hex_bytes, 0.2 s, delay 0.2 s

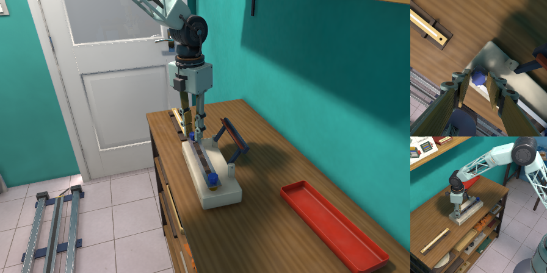R -50 505 871, 0 100 1, 75 0 -66, 37. Camera 613, -1 52 85, 100 2 0

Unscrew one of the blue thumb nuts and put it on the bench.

800801800800800800FFF
